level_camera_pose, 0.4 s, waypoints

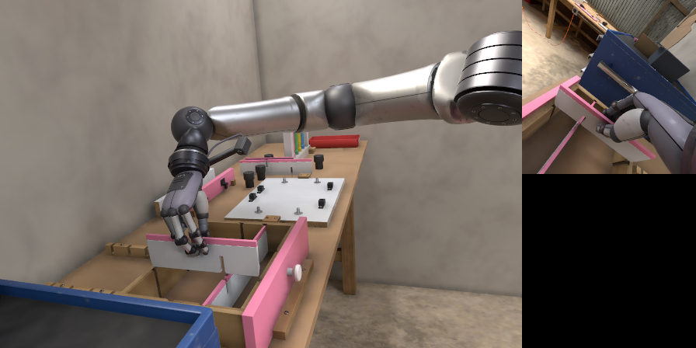R -114 241 501, 19 97 -12, -36 -4 -93, 1, tips 12 31 105, 20 45 106, 5 45 105, -9 35 49. Base. Camera 1135, -3 27 96, 100 10 0
R472560375519597488464496407001t500500500i500500500m500500500r500500500 B500500500

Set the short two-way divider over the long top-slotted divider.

R471563375519597488464495407000t501507497i498497498m501497499
